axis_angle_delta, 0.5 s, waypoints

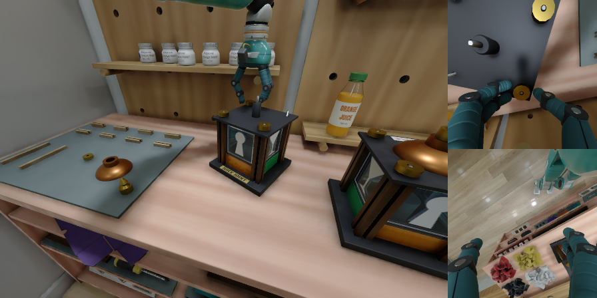R 270 -326 386, 0 0 -100, 0 100 0, 126, tips 0 -75 146, 12 74 147, -12 74 147. L 573 355 184, 0 0 -100, -22 98 0, 34, tips 0 26 145, 12 -25 147, -12 -25 146. Base. Head 45 32. Camera 172 63 318, 60 60 -53, 71 -71 0

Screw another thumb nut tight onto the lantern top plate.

left position: 0.1 -0.1 0.0; rotation: 0.00 0.00 1.00 43.8; gripper: 1.8; thumb: 0.0 -0.9 0.0; index: 0.0 0.9 0.0; middle: 0.0 0.7 0.0
head: -0.1 0.0
